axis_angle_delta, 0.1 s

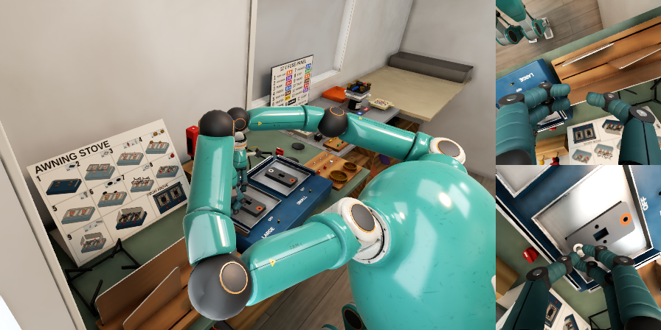R 503 193 112, -7 3 -100, -95 30 8, 0, tips 0 -6 145, 12 13 147, -12 0 143. L 331 391 224, 0 0 -100, 25 97 0, 20, tips 0 19 129, 12 -18 131, -12 -18 131. Base. Camera -137 725 752, 62 -56 -55, -64 -76 5

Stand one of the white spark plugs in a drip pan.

right position: 0.1 0.1 -0.7; thumb: 0.0 1.9 -1.1; index: 0.0 -2.5 -1.2; middle: 0.0 -0.9 -0.5
left position: 0.0 0.0 0.0; gripper: 2.1; thumb: 0.0 0.0 0.0; index: 0.0 0.0 0.0; middle: 0.0 0.0 0.0
base: 0.0 0.0 0.0
